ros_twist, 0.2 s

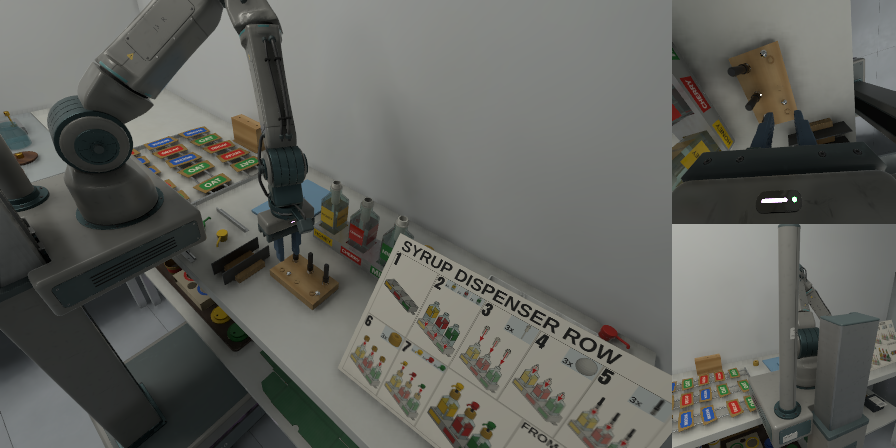R 275 -285 104, 0 0 -100, -98 20 0, 29. Base. Camera -74 -706 648, 59 49 -64, 67 -74 6

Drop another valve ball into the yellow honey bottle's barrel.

twist: {linear: {x: -0.001, y: 0.001, z: -0.096}, angular: {x: 0.00, y: 0.00, z: 0.00}}
gripper: {position: 0.029}
cmd_vel: {linear: {x: 0.000, y: 0.000}, angular: {z: 0.00}}
